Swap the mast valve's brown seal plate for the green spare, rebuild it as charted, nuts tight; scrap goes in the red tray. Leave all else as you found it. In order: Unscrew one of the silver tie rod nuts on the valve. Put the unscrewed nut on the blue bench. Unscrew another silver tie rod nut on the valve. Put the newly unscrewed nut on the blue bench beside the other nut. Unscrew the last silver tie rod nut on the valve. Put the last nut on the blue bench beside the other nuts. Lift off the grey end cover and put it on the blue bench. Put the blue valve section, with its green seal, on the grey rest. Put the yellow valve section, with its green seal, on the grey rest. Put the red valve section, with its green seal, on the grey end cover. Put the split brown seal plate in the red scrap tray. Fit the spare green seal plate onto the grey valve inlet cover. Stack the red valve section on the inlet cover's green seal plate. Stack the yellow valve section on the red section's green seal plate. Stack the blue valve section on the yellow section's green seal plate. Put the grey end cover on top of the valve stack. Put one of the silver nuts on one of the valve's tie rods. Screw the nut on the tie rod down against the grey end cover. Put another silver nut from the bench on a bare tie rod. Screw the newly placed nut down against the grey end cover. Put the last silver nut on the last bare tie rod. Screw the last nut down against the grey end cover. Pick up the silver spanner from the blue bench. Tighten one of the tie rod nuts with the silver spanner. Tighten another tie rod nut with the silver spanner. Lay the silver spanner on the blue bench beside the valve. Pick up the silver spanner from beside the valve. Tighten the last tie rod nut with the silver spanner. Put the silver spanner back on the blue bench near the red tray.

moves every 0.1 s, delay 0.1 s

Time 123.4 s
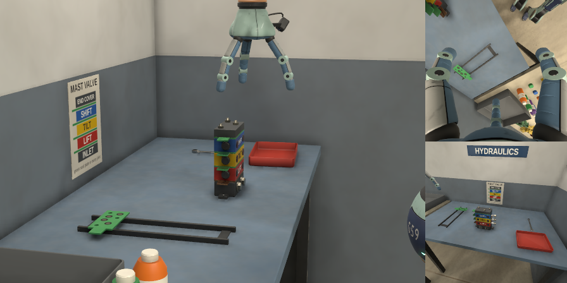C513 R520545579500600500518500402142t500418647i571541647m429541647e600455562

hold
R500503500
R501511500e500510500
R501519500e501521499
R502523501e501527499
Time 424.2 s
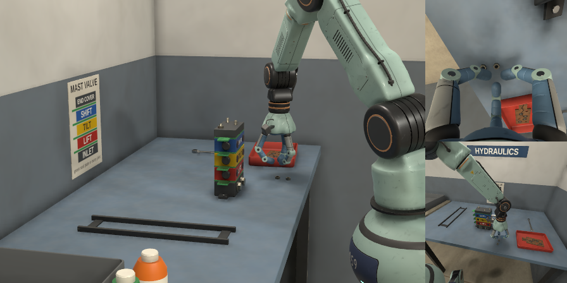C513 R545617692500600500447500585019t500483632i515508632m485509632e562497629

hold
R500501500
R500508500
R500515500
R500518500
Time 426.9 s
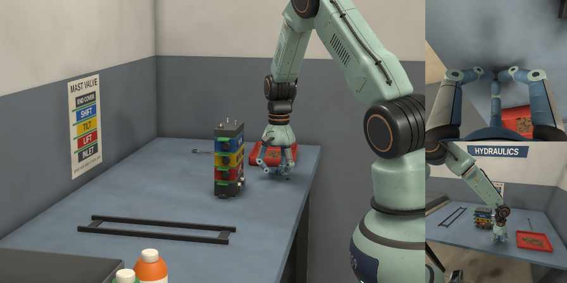C513 R545623691500600500441500581008t500488632i510506632m490506632e561499632

R497464499500468500500
R497455498500459500500
R497447498500453500500
R496443498500449501500
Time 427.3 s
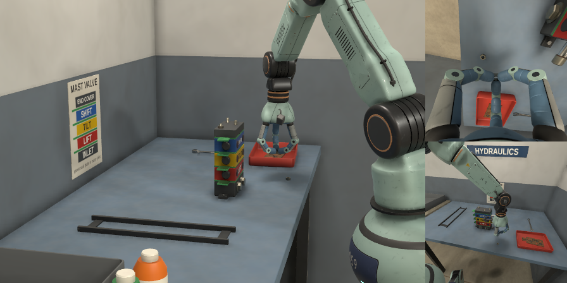C513 R543604691499600501406499533008t500488632i510506632m490506632e565491622

R495443499499447501500
R494445498499446500500
R487453494499445500500
R480464490499445500500
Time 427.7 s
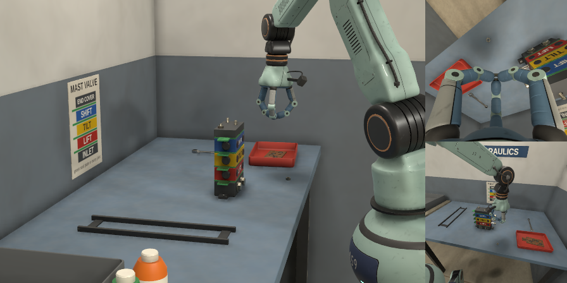C513 R540580689498600499411498454008t500488632i510506632m490506632e568486614

R470478486499445500500
R463490483499447500500
R459498481499447501500
R457501480498448501500
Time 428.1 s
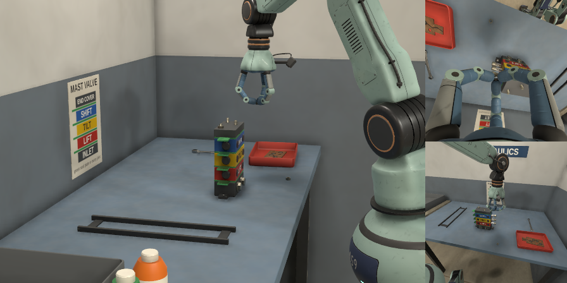C513 R525574681500600497474497404008t500488632i510506632m490506632e564486610

R460502481499453500500
R467502485499461500500
R478502489499473500500
R486501493499483501500
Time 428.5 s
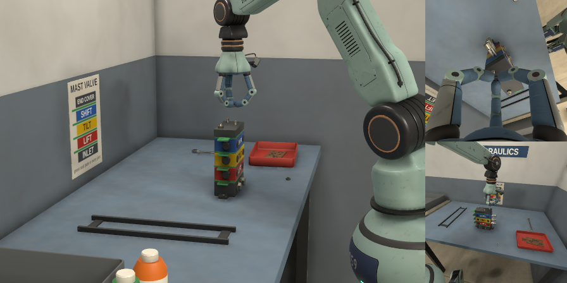C513 R511574674503600496533495406008t500488632i510506632m490506632e559488609

R493500497500492501500
hold
hold
hold
R500508500
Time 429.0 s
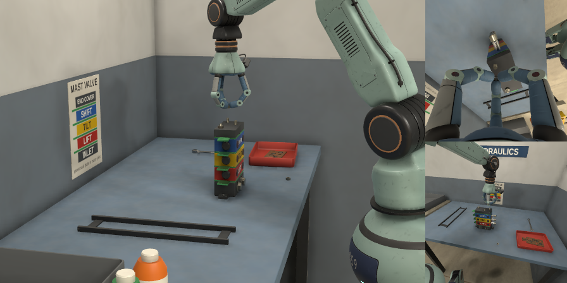C513 R509574673502600496540496408008t500488632i510506632m490506632e558489609

R500515500
R500515501
R500513501
R500511500
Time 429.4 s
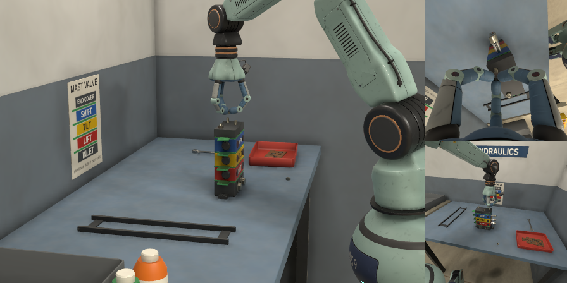C513 R509580673502600496539496408008t500488632i510506632m490506632e557490611

R500509500
R500506500
hold
hold
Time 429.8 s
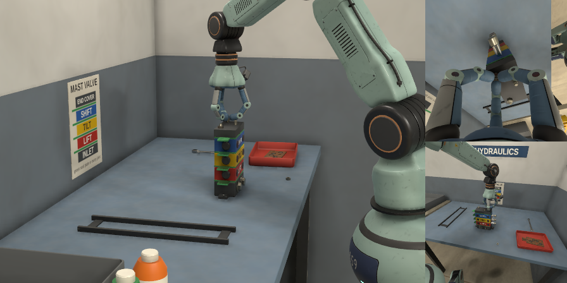C513 R509583673502600496539496408008t500488631i510506632m490506632e556490611

R500501500500523499500
R500501500501546498500
R500501500501554498500
R500501500501555498500
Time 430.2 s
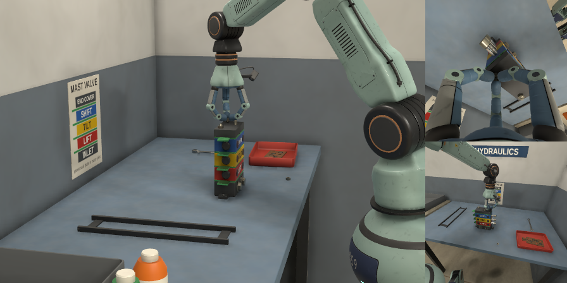C513 R509583673502600496487497401008t500488631i510506632m490506632e556490611

R501501500501557498500
R501501500501555498500
R501501500501555497500i484489486m516490486
R501501499501555497500
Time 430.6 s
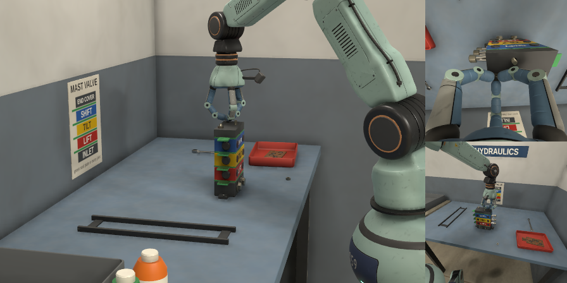C513 R509583674502600496416500445008t500488632i510506632m490506632e556490611

R501501499501554498500
R501501499501555498500
R501501499501556498500
R501501499501556498500
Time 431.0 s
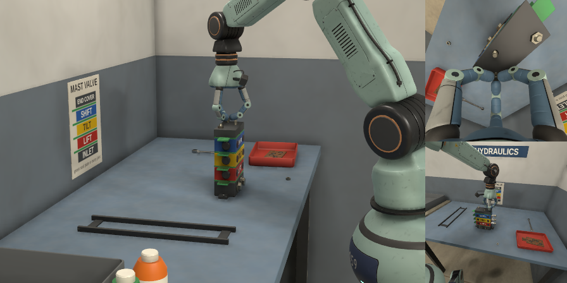C513 R509583674502600496403503525008t500488632i510506632m490505632e556490611

R501501499501555498500
R500501499501555498500
R500500499501556498500
R500500499501556498500
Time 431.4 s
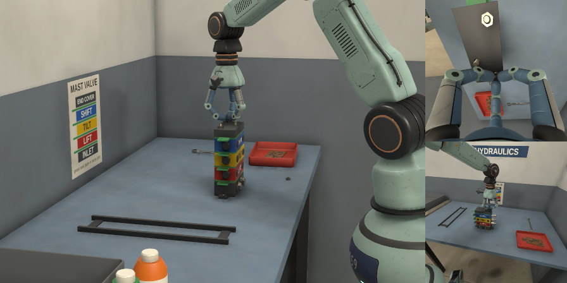C513 R509583674502600497454504589008t500488632i510506632m490505632e556490611

R500500499501555498500
R500500499501554498500
R500500499501554498500
R500500499501556498500
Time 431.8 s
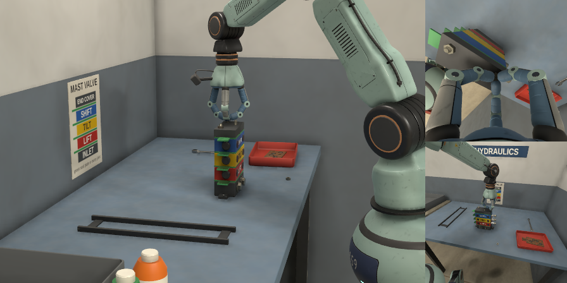C513 R509583674502600496534503594008t500488632i510506632m490505632e556490611

R499500499501555498500
R499500499501555498500
R499500499501556498500
R499500499501556498500
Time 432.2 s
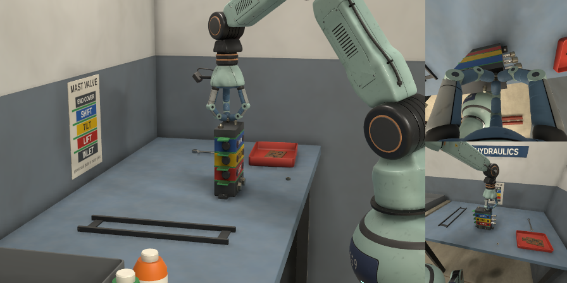C513 R509583674502600496593500537008t500488632i510506632m490506632e557490611

R499500500501554498500
R499500500501554497500
R499500500501555497500
R500500500501551498500t500510493i488491490m512491490
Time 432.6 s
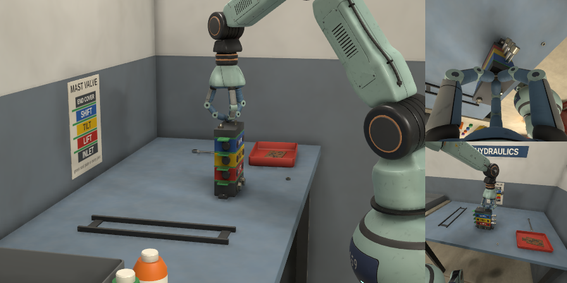C513 R509583673502600496590496456008t500488631i510506632m490506632e556490611

R500499500501532499500t500503498i495497497m505497497
R500499500500511499500t500499500i501501500m499501500
Rt500497500i503502500m497502500
Rt500495500i504502500m496502500
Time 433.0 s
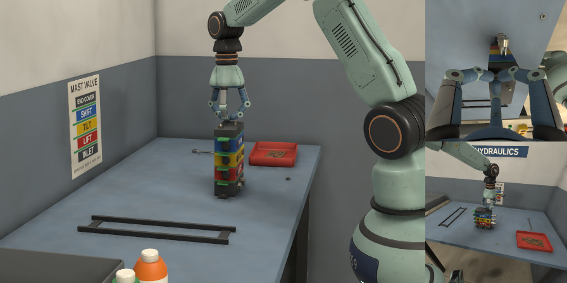C513 R509583673502600496573495432009t500487632i511506632m489506632e556490611

Rt500497500i504502500m496502500
Rt500498500m497502500
hold
Rt500499501
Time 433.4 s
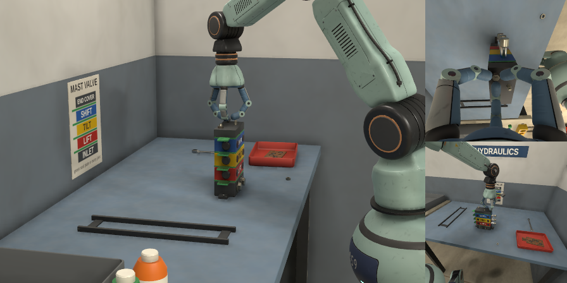C513 R509583673503600496574495432018t500483632i515508632m485508632e556490611

hold
R500499500500496501500
R500498500500476501500
R500498500499454502500
R499499500499444502500
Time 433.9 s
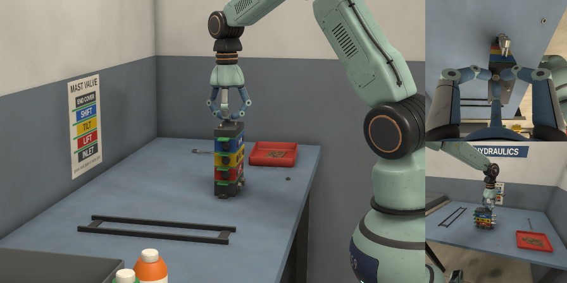C513 R509582673502600496588496453019t500482633i515508632m485509632e557490611

R500500500499443502500
R500500500498443502500
R500500500498443502500
R500500500499443503500
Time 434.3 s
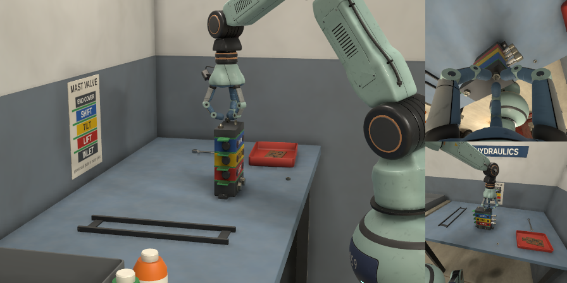C513 R509582673503600496593499537019t500482633i515508632m485509632e556490611

R500500500499442503500
R500500500499443502500
R500500500498442502500
R500500500498444502500
